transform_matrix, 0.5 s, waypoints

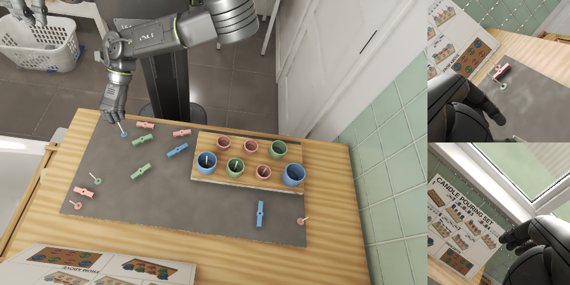R 492 -27 508, 10 -5 -99, 97 -23 11, 81, tips 13 -10 103, 18 89 104, 3 90 105, -11 90 102, -24 88 86. L 408 -79 108, 6 -2 -100, -94 34 -6, 9, tips 12 -24 104, 13 -54 105, 6 -37 62, -8 -34 55, -18 -33 50. Base. Camera 822 157 713, -48 7 -87, 3 100 6
right matrix: 0.239 0.966 0.102 0.492 0.971 -0.235 -0.054 -0.027 -0.028 0.112 -0.993 0.508; gripper: 0.081; thumb: 0.013 -0.010 0.103; index: 0.018 0.089 0.104; middle: 0.003 0.090 0.105; ring: -0.011 0.090 0.102; little: -0.024 0.088 0.086
left matrix: -0.342 -0.938 0.061 0.408 -0.940 0.341 -0.021 -0.079 -0.001 -0.065 -0.998 0.108; gripper: 0.009; thumb: 0.012 -0.024 0.104; index: 0.013 -0.054 0.105; middle: 0.006 -0.037 0.062; ring: -0.008 -0.034 0.055; little: -0.018 -0.033 0.050
base: 0.000 0.000 0.000

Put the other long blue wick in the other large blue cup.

right matrix: 0.239 0.966 0.102 0.492 0.971 -0.235 -0.055 -0.026 -0.030 0.112 -0.993 0.508
left matrix: -0.342 -0.938 0.061 0.408 -0.940 0.341 -0.020 -0.076 -0.002 -0.065 -0.998 0.084; thumb: 0.013 -0.024 0.105; middle: 0.006 -0.037 0.061; little: -0.017 -0.033 0.050
